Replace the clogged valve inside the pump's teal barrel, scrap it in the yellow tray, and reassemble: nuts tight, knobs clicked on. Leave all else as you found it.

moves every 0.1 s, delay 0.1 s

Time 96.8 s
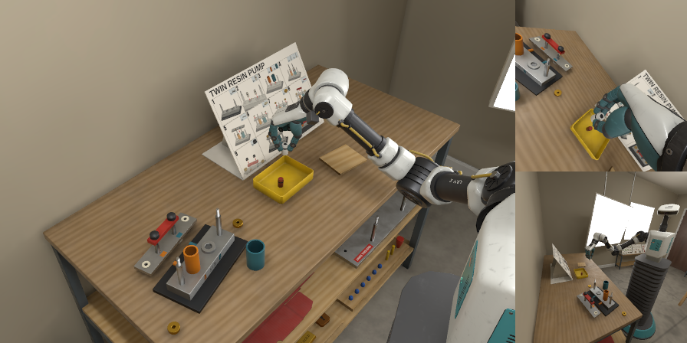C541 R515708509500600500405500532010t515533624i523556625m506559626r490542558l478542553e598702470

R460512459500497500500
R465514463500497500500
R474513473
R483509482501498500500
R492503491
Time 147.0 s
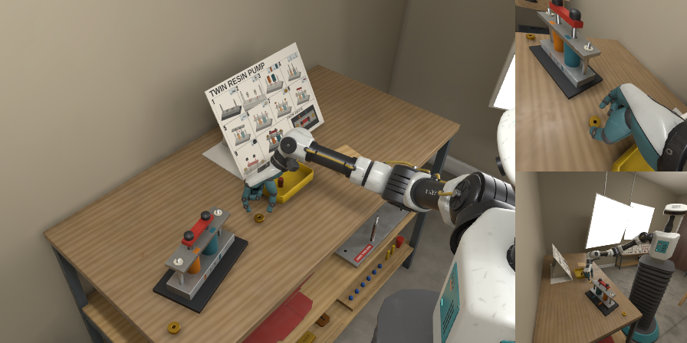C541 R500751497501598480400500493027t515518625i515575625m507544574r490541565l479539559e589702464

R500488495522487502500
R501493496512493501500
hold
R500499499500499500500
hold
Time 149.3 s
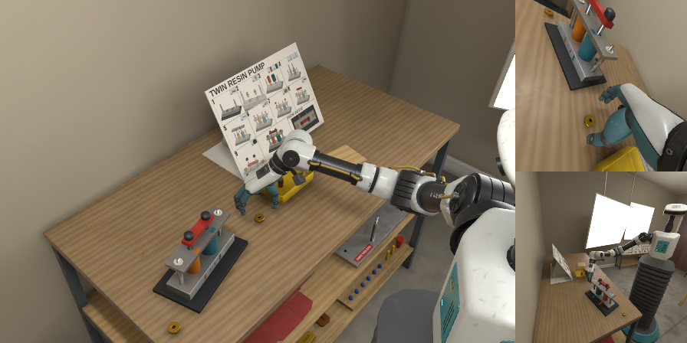C541 R501753497500600500402500482070t515506625i523590626m506592625r490540566l479539560e593705462

R500504498t500513500i500490500m500488500
Rt500511500i500490500m500488500
Rt500509500i500489500m500488500
Rt500502499i500497499m500498499r500500499l500500499
Ri500497500m500498500r500501500l501500500
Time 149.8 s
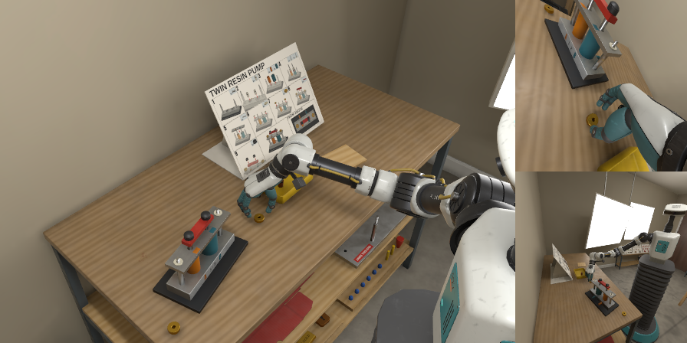C541 R500754496500600500402500482038t515521625i523574626m506574625r490540566l478539559e592706462

R501499499t500501500i500498500m500498500
R501504500t500506499i500495499m500495499r500500498l500500499
R501511501t500499500i500499500m500499500r500500501l500499500
R501515500t500503500i500497500m500498500r500500499l500500499
R500515500501500500500t500499500i500501500m500500501r500500501l500500501
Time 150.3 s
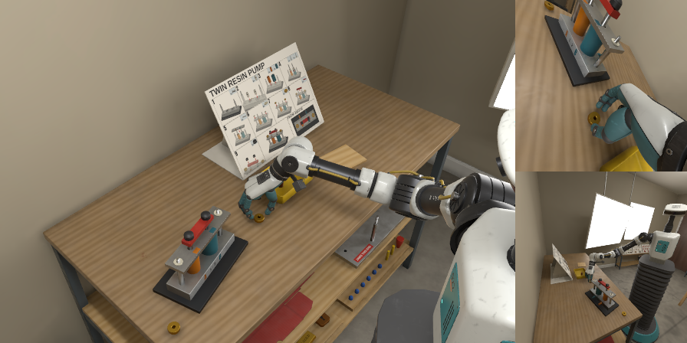C541 R501757497500600500402500482035t515522624i523572625m506572625r490540565l479539559e592706461

R500510499t500505500i500498500m500498500r500500499l500501499
Rt500499500i500501500m500501500r500500501l500500501
Rm500501500
Rm500501500
hold
Rt500504500i500496500m500495500
hold
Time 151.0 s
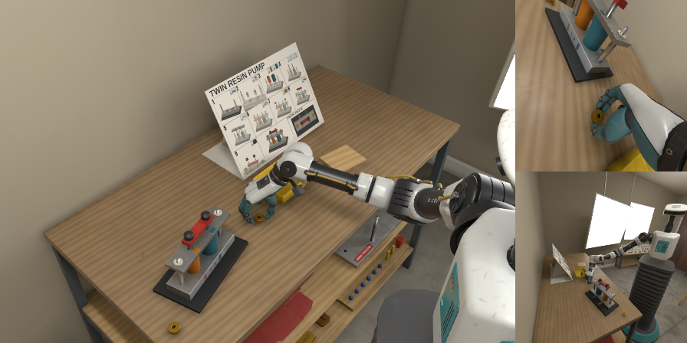C541 R501761497500600500402500482034t515522624i523571625m506572625r490540566l478539560e590708459

Ri500496500m500495500
Rt500503500i500495500m500495500
Rt500500501m500495500
Rt500501500i501500500m500499500
Rt500506499i500499500m500499499r500500499l500500499
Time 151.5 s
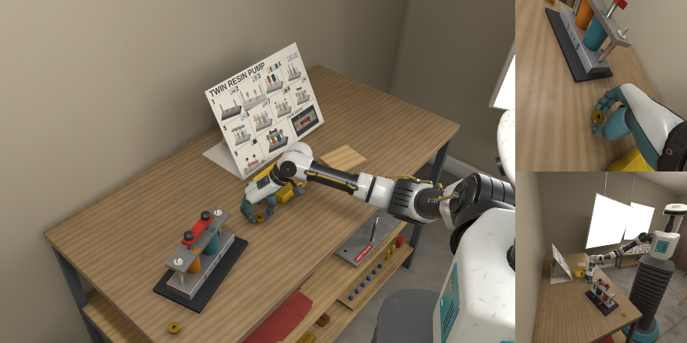C541 R501761497500600501402500482026t515525625i523565626m506565626r490540566l478539560e590708459

Rt501511497i500498499m500497498r500500497l501500497
R500495498t501512497i499495499m500496498
R499486497t501512497i499493498m500493498r500500497l501501497
R496473495r500500497l501501497
R490460491r500500497
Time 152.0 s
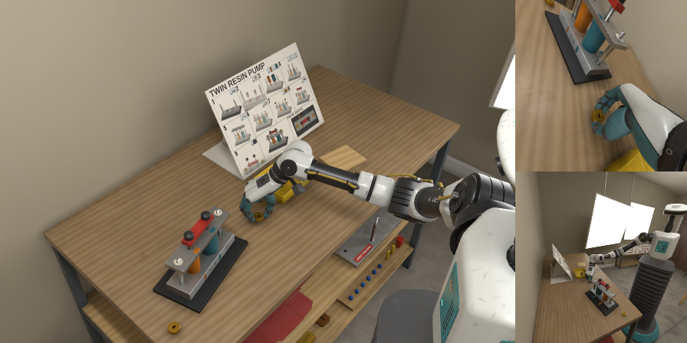C541 R500756496500600501402500482023t515527624i524566625m507565625r490540562l479540556e591707460

R484451486r500500497l500500498
R479447482
R476448480r500501497l500500498
R471451477
R468459473
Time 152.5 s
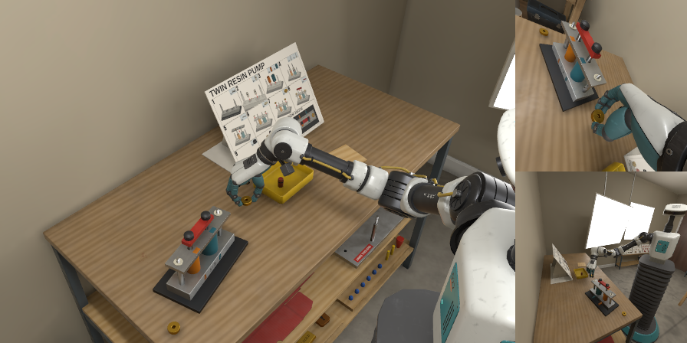C541 R489732488500600501402500482023t515527624i524566625m507565626r490541558l479540553e582705460

R464470470r499501498l500501499
R465483471
R473495478
R483500485r500502499l500501499
hold
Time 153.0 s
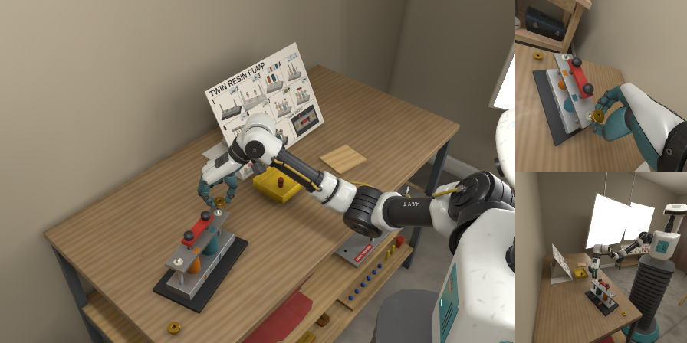C541 R474725476500600500402500482023t515527624i524566625m507565626r490542556l478541551e562708449

R500499498500500500500
hold
hold
hold
hold
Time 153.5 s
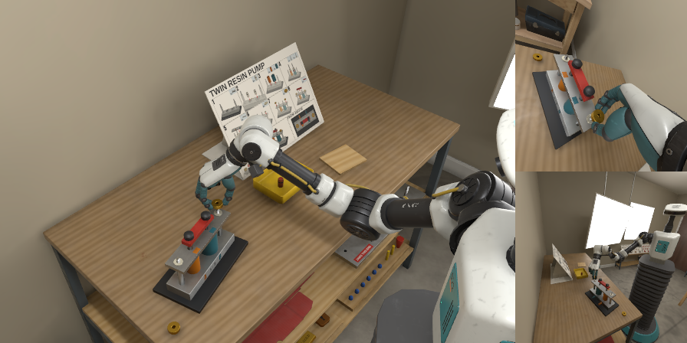C541 R474725476500600500402500482023t515527624i524566625m507565626r490543556l478542551e562708448

R500501498
R501505499
R501508499
R501508499500501500500
R500504498500509500500
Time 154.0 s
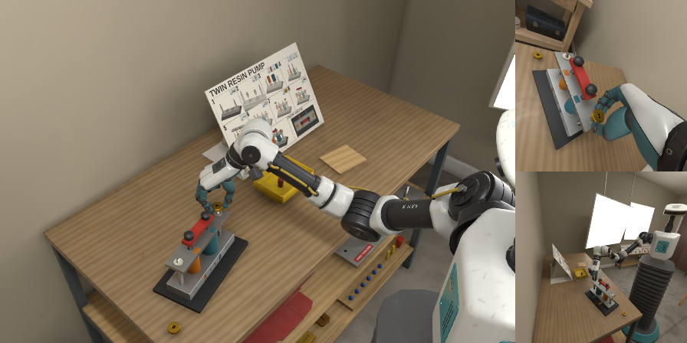C541 R474728476500600500402500482023t515527624i524566625m507565626r490543556l478542551e562708448

R501500499500519500500
R501499499500533500500
R500499499500543500500
R500498498501546500500
R500498498501540500500i499496499m499494498
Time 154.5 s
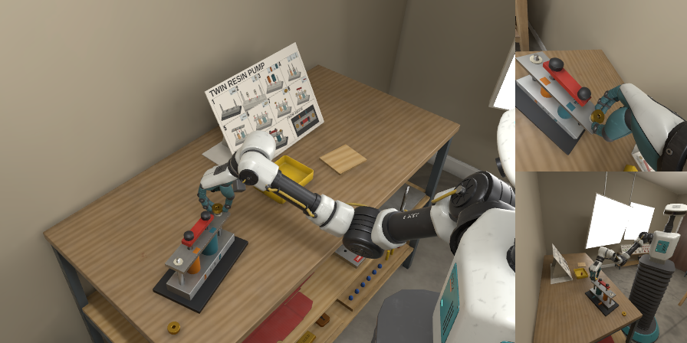C541 R474729475500600500408500539023t515527624i524565625m507565625r490543556l478542551e561716437

R500498499501525500500
hold
hold
hold
Rt501506499i500498500m500497499
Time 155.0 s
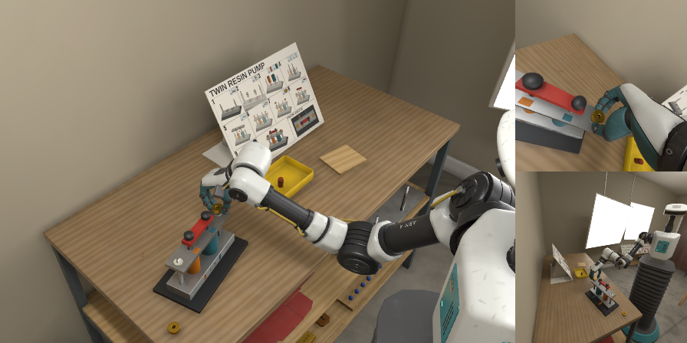C541 R474729475500600500418500558023t515527624i524565625m506564625r490543556l478542551e558717431

R500499499499499500500t499500500i500499500m500501500
R498499500498494501500t500498500i500502500m500502500
R497499501496490503500t500496500i500505500m500504500
R496499502495487504500t500491500i500511500m500512500r500499502l500499501
R496499503495488503500t501486499i500514500m500515500r500496504l501497503
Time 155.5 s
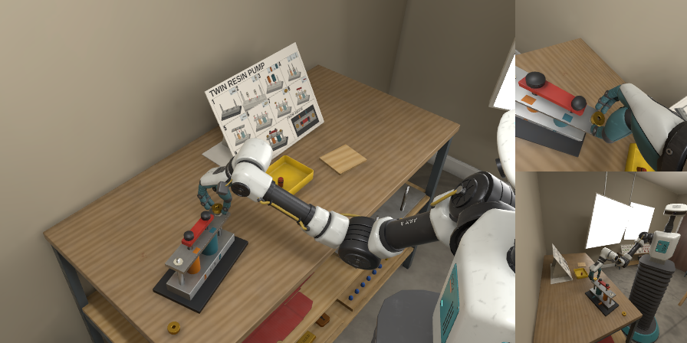C541 R472729476497600495412500548036t514519625i524570625m506570626r490543556l478542551e560716436

R494499505497492502500t501487499i500511500m500512500r500499505l500499504
R492498504t501493500r500499503l500499503
R490498497t500501500r500501505l500501504
R489497491l501499504
R486498493t501507500l501499504
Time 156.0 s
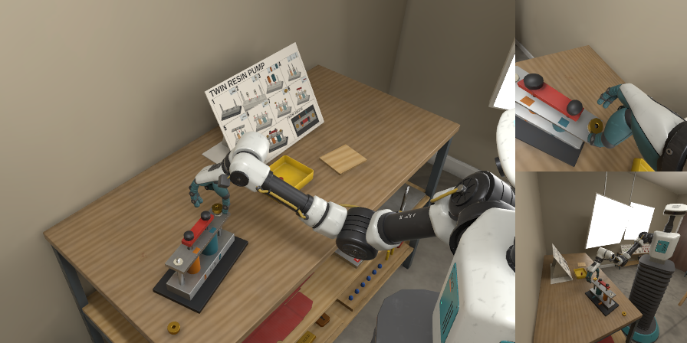C541 R469730477496600492409500541062t514505624i524581625m506582626r490541563l478540556e559713439

R483498500t502509501r500500502
R479498506t501512501
R480498511t498515500r500499501
R492498520t495513500r500499501
R507498524t497504500
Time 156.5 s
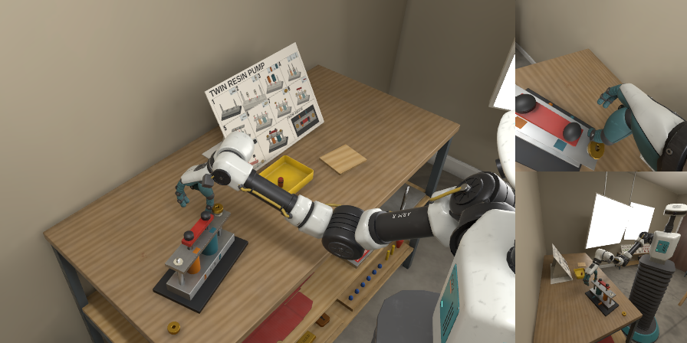C541 R459730480496600492409500541050t516516624i524581625m506582626r490541566l479539559e549707437

R518497513t499497500
R522497496t500494500
R521498486
R517499483t502493500
R507500480t505491501
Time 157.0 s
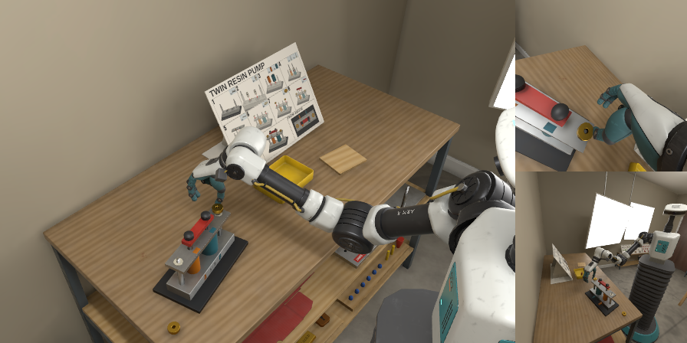C541 R469729481496600493409499541049t509517624i524581625m506582626r490540566l479539560e558712441

R496500478t508491501
R486499485t511495501
R479499495t511502500
R476498504t507507500
R478499510t501510500
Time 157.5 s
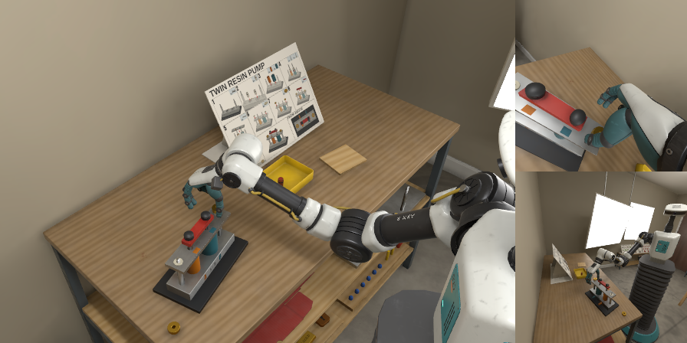C541 R462730476496600492409500541062t521505624i524581625m506582626r490540566l479539560e552710436

R492498519t498508500
R508498522t496504500
R519497512t495501500
R521498496
R520498486
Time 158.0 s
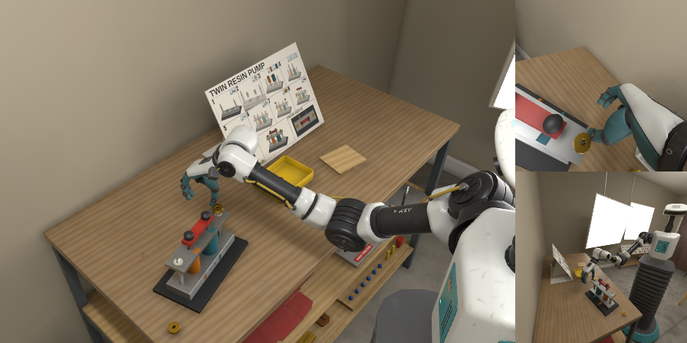C541 R465730484496600493409499542048t514518624i524581625m506582626r490540566l479539560e555709440

R517500483t500492501
R508500479t504489501
R497500478t508488501
R486499484t511494501
R479499494t512501501
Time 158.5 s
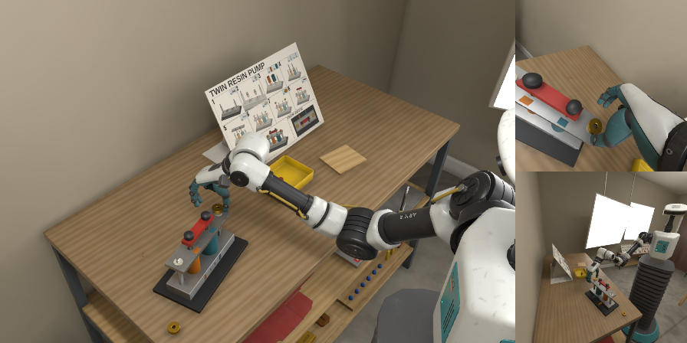C541 R468730477496600493409500541063t510504624i524581625m506582626r490540566l479539560e558713438

R476498504t507506500
R479498510t502509500
R492499518t498509500
R507498522t496505500
R519497512t495502500
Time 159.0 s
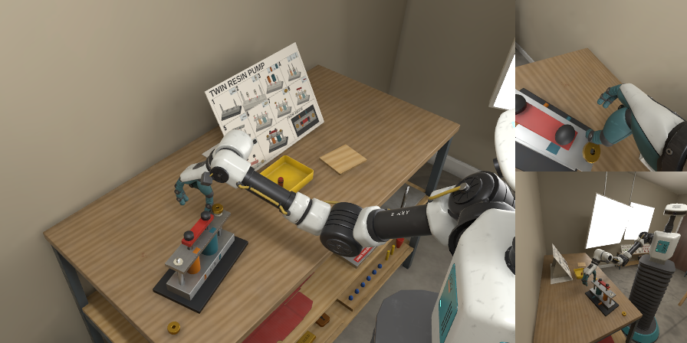C541 R461730483497600492409500542054t519512624i524581625m506582626r490540566l479539560e550707439

R522497496
R520499486
R517500483t500492501
R508500479t504489501
R497500477t508488501
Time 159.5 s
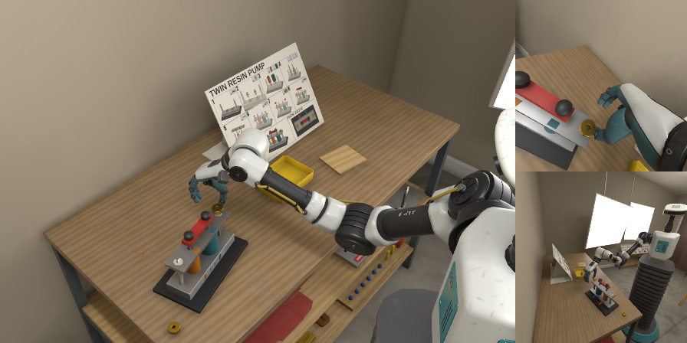C541 R470730480496600493409499541053t507513624i524581625m506582626r490540566l479539560e559713440

R486499484t511493501
R479499495t511501501
R476498504t507506500
R478498510t502509500
R492498518t498509500
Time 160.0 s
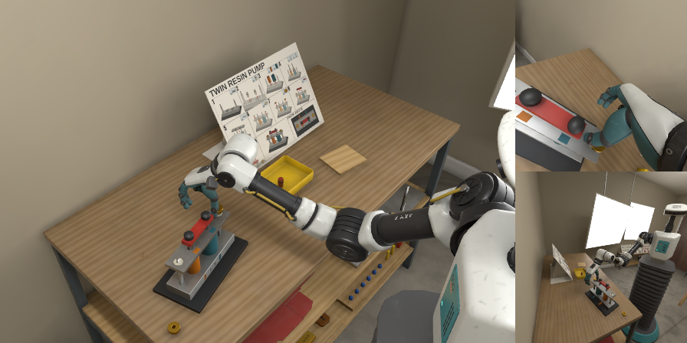C541 R461730477496600492409500541061t521506624i524581625m506582626r490540566l479539560e552710436

R508498522t496505500
R519498512t495502500
R522498496
R520498486
R518499483t500492501
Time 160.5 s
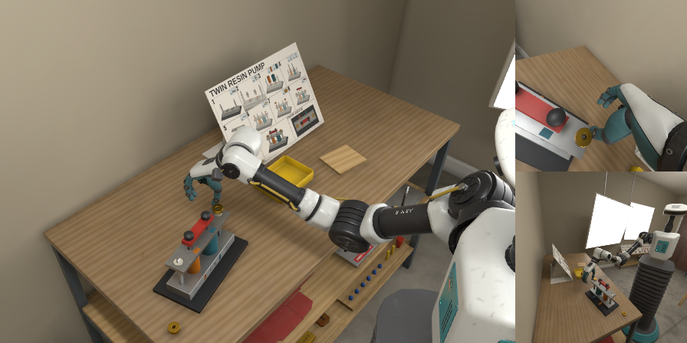C541 R467730483496600493409499542046t511520624i524581625m506582626r490540566l479539560e557711441

R509500480t504489501
R503500478t508489501
R507499482t510494500
R515499489t508499500
R514498497t501502500
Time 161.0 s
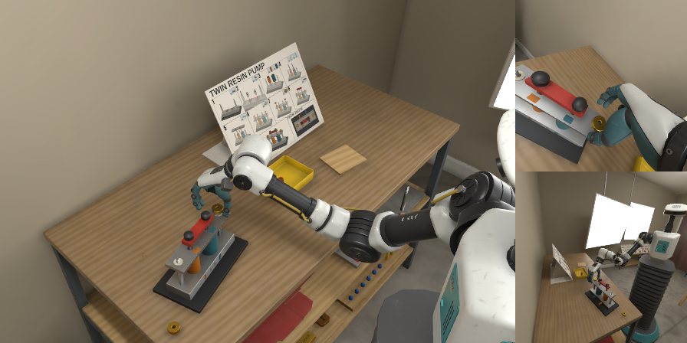C541 R472730475496600493409499541059t517507624i524581625m506582626r490540566l479539560e562715438

R507498499t498504500
hold
hold
hold
hold
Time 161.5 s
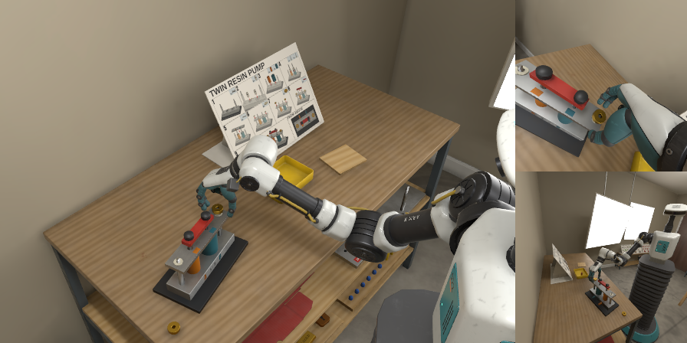C541 R474730475496600492409500542056t515511624i524581625m506582626r490540566l479539560e564716439

R493497505t500501500
R486497509
R483497503
R485499493
R485498493
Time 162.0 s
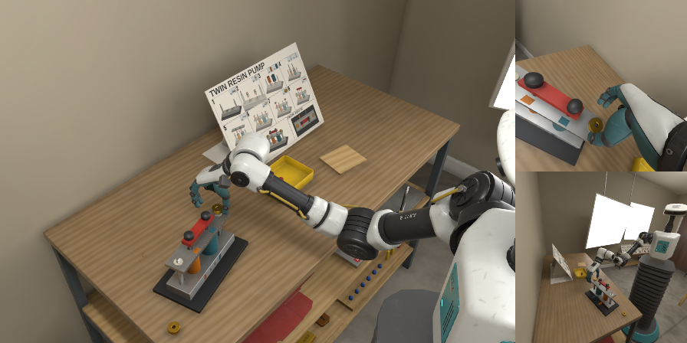C541 R468730476497600492409500542062t513505624i524581625m506582626r490540566l479539560e558713437

R483498500t502509500
R479498506t501512500
R479498510t498515500
R491498519t495513500
R507498523t497502500
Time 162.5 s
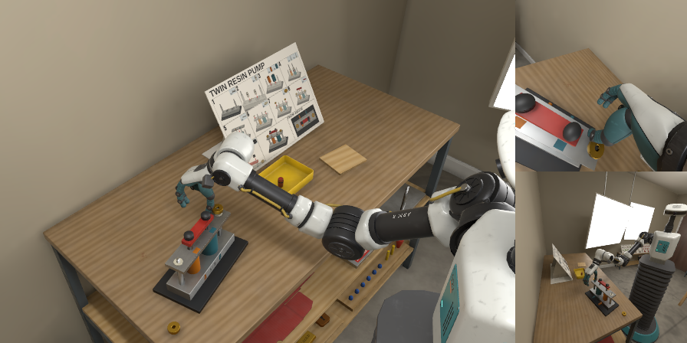C541 R459730480497600492409500541051t516516624i524581625m506582626r490540566l479539560e549707437

R519497513t499497500
R522497496t500495500
R520498486
R517499483t502494501
R507500480t505491501
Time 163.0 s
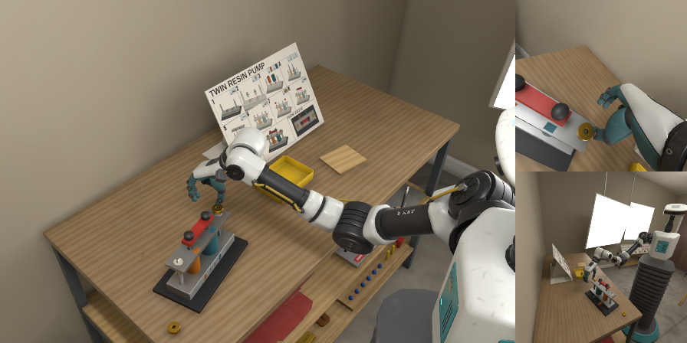C541 R468730482496600493409499541048t510519623i524581625m506582626r490540566l479539560e557711441

R496500478t508491501
R486499485t510495501
R480499495t511502501
R476498504t507507501
R478498509t502511500
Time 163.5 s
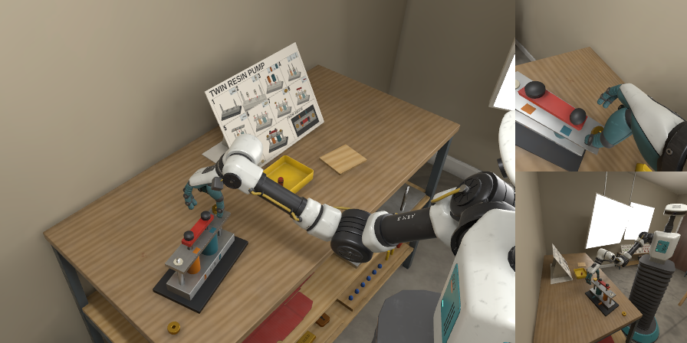C541 R463730476496600492409500541063t521503625i524581625m506582626r490540566l479539560e552711436

R491498518t498510500
R507498523t496505500
R519498513t495501500
R522498496
R520498486
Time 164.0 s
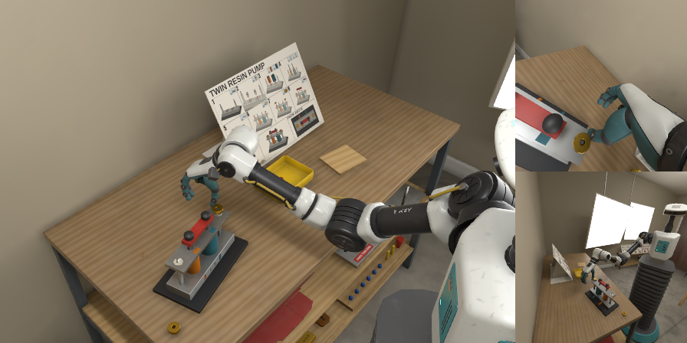C541 R465730484496600493409499542048t514519624i524581625m506582626r490540566l479539560e555709440

R517499483t501492500
R507499479t504489501
R496499478t508490501
R486499484t510494501
R480499495t511502500
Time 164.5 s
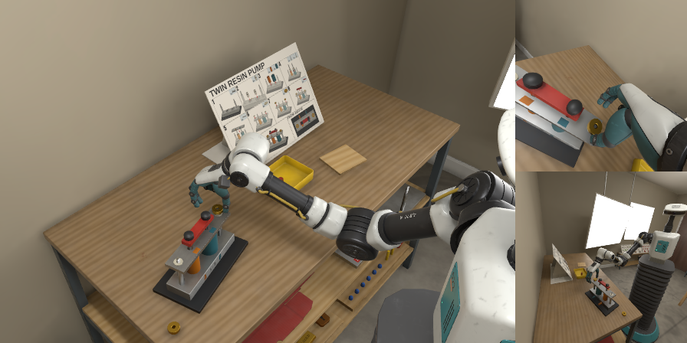C541 R468730477496600493409500541063t511504624i524581625m506582626r490540566l479539560e558713438

R476499504500500500500t506506500
R478498510t501509500
R492498518t497509500
R507498522t496505500
R519498512t496502500
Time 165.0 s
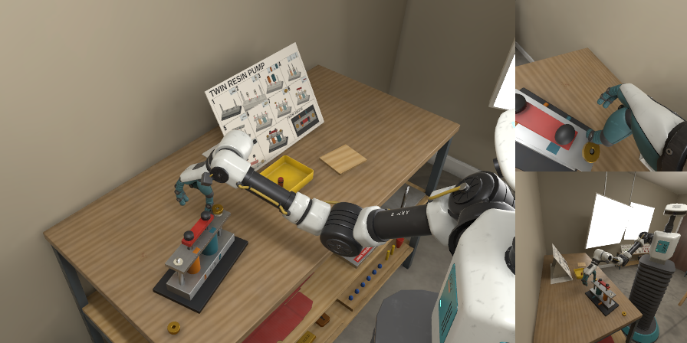C541 R460731481497600492409500541055t519511624i524581625m506582626r490540566l479539560e549707437

R522497496t497500500
R520498486t498498500
R517499483t501492501
R507500480t504489501
R497500478t508488501
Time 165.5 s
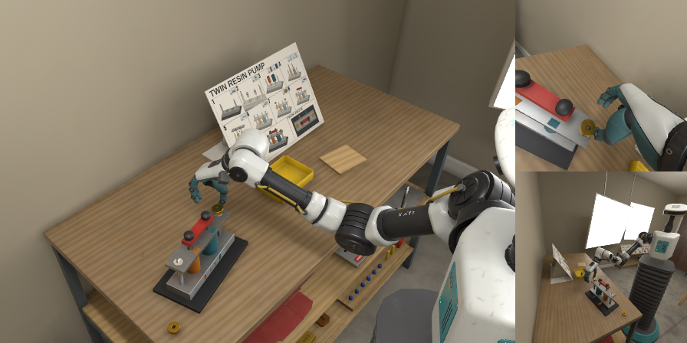C541 R470730480496600493409500541054t507513624i524581625m506582626r490540566l479539560e559713440

R486499484t511494501
R480499494t512501501
R476498503t507506501
R478498510t502510500
R491498519t498510500
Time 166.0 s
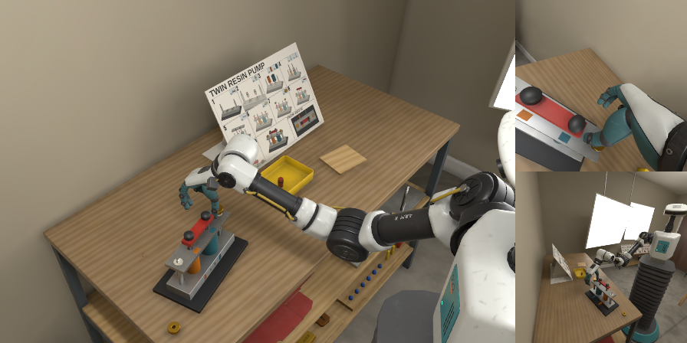C541 R461731477496600492409500541061t521505625i524581625m506582626r490540566l479539560e552711436

R507498523t497506500
R518497511t495502500
R522497496t496500500
R520498486
R518500483t500492500
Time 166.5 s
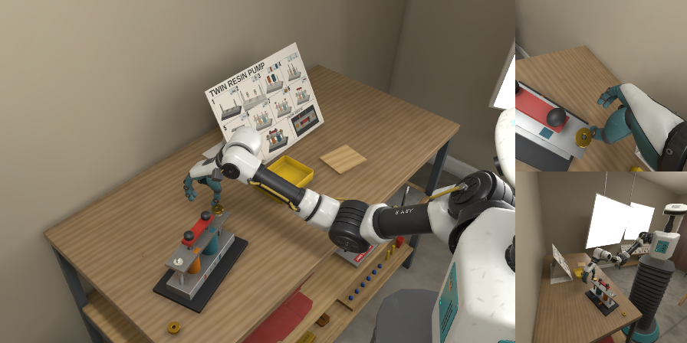C541 R467730483496600493409499541046t511521624i524581625m506582626r490540566l479539560e557711441

R510500479t504488501
R504500478t508487501
R507499482t510493501
R514499490t508499500
R514498497t501503500
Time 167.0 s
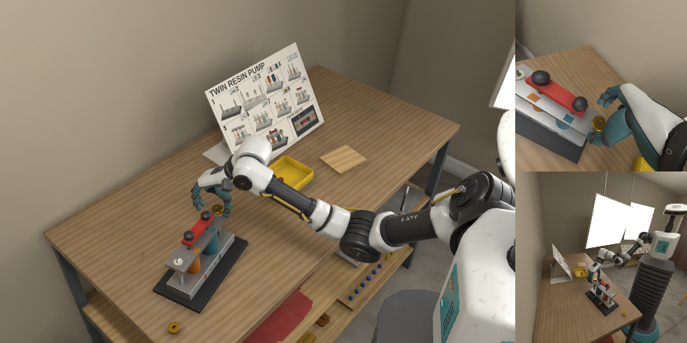C541 R472731475496600493409500541060t517507625i524581625m506582626r490540566l479539560e562715438

Rt498504500
Rt497504500
hold
R500498498
hold
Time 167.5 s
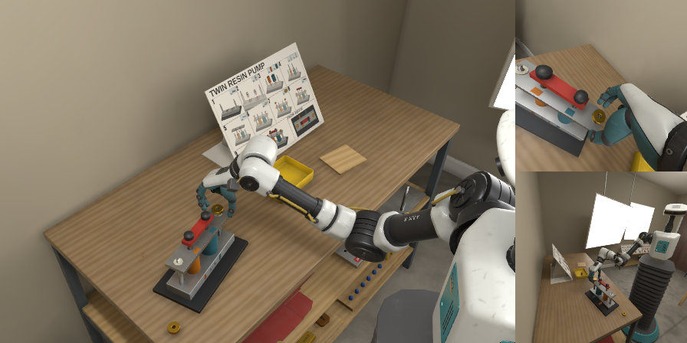C541 R474731475496600492409500541056t515511624i524581625m506582626r490540566l479539560e564716439

R500498500
R493498505
R486498508
R484499501
R486499493
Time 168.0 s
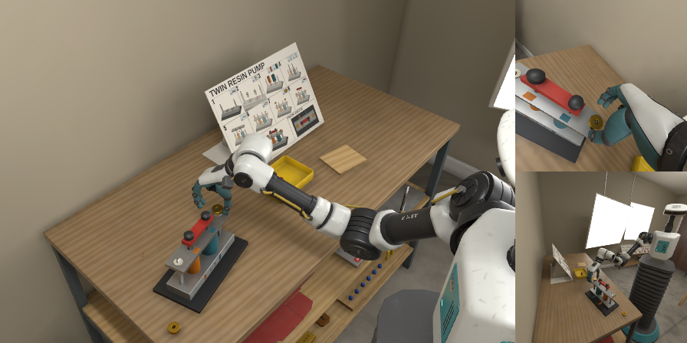C541 R470731477497600492409500541059t514507624i524581625m506582626r490540566l479539560e559713438

R485498494t501505500
R482498500t502508500
R479497505t501512500
R479497510t498515500
R491498519t496514500
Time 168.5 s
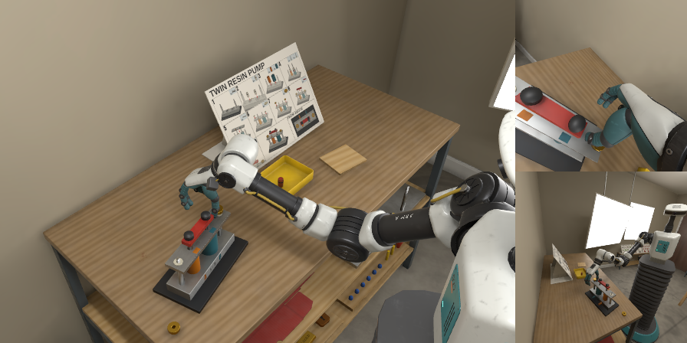C541 R460730477496600492409500541055t517512624i524581625m506582626r490540566l479539560e550709436

R507499523t497504500
R519498512t499497500
R522497496t500495500
R521498486
R517499483t502492501
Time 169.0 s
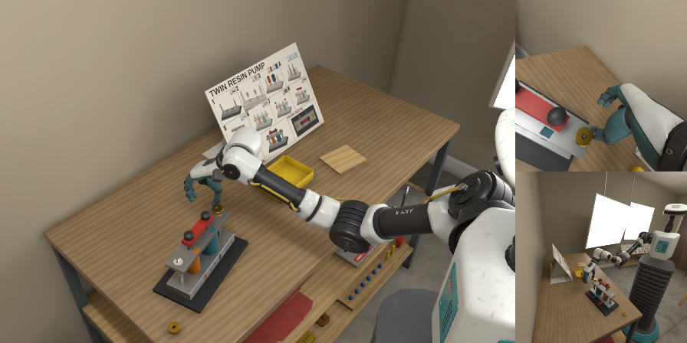C541 R467730483496600493409499541047t511520623i524581625m506582626r490540566l479539560e557711440

R508499478t505490501
R497499476t509490501
R485498483t511495501
R477498495t509501501
R476499506t504503500
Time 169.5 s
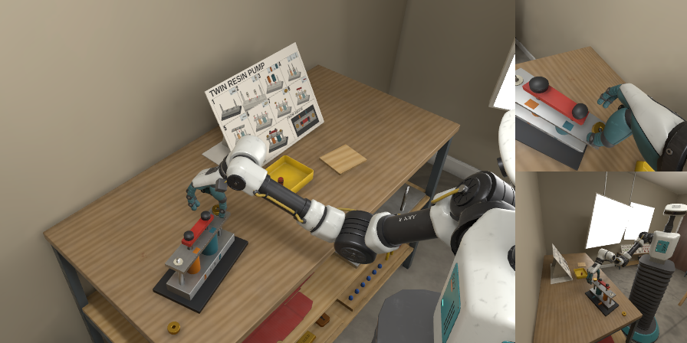C541 R465730475496600492409500541061t519505625i524581625m506582626r490540566l479539560e554712435

R481499512t501505500
R495498520t499505500
R509497523t496503500
R519497513t496502500
R522498499t496500500
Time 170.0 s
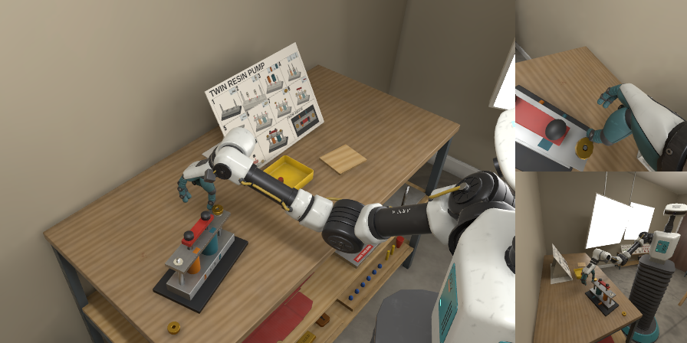C541 R463731484496600492409500541053t517513625i524581625m506582626r490540566l479539560e553708440

R522499488
R519499482t500495500
R509499476t502492500
R496499474t505490500
R483499483t508496500
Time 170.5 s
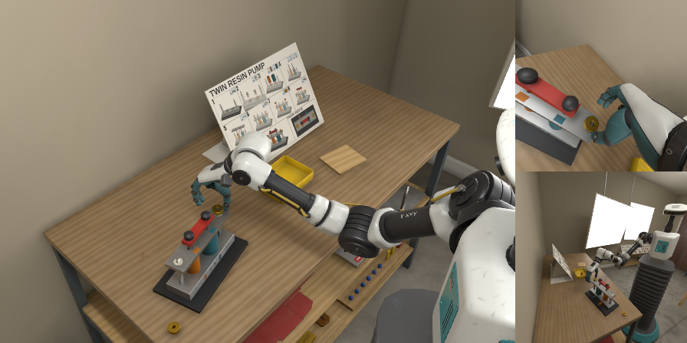C541 R470731477496600493409500541059t511508624i524581625m506582626r490540566l479539560e559714438

R476498496t506501500
R476498506t503504500
R480498512t500507501
R494498520t497506501
R509498523t497504500
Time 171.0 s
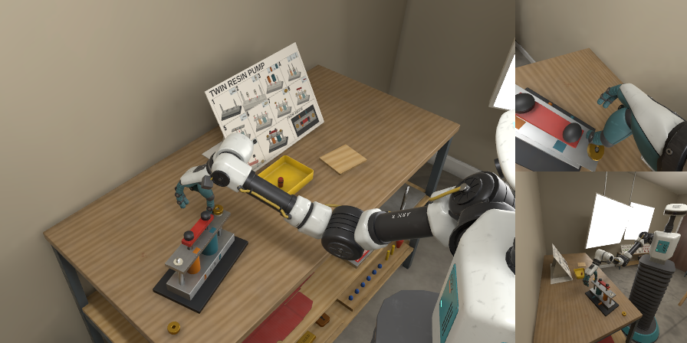C541 R459731480497600492409500541056t518511625i524581625m506582626r490540566l479539560e549707437

R519497513t498501500
R522498499t498500500
R522498488
R520499482
R511499477501500499500t503494500
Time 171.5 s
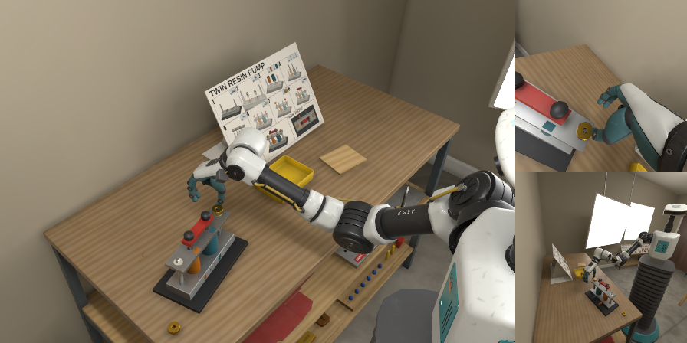C541 R468731482496600493409499541050t511517624i524581625m506582626r490540566l479539560e557711441

R503499475503500498500t506494500
R505498482505500497500t506497500
R512498491506500497500t504500500
R512499498t500502500
hold
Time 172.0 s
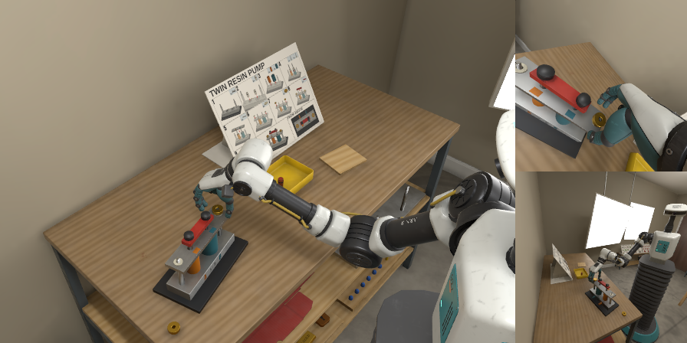C541 R473731475500600500409500541057t517509624i524581625m506582626r490540566l479539560e560716435

Rt498502500
R500498498
hold
hold
Rt500506500i500494500m500494500
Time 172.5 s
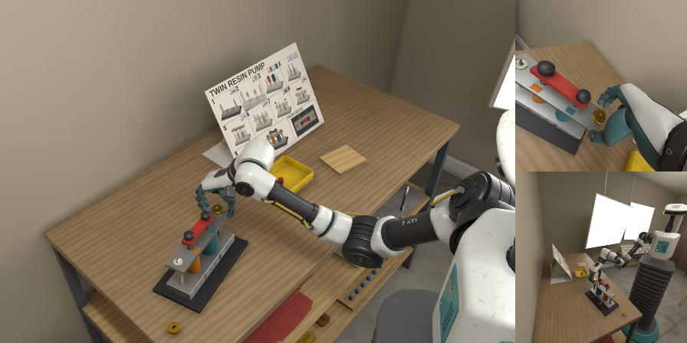C541 R474731475500600500409500541055t515511624i524581625m506582626r490540566l479539560e562717436

Rt500502500i500499500m500499500
Rt500506500i500497500m500497500r500500498l500501499
Ri500495500m500495500r499500500l500501500
Rt500504500i500495500r500500501
Rt500504500i500495500m500495500r500500501l500500501
